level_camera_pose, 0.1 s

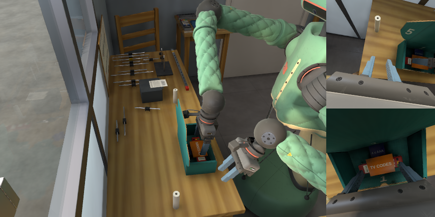R 136 760 701, -14 99 -1, -10 0 99, 98. L 189 702 508, -53 84 -4, -8 0 100, 32. Camera 1601, -1 64 77, 100 2 0
R534690425486599499490500599098 L547675377447584496492500600032

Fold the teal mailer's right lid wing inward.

R535678426486599498490500599058
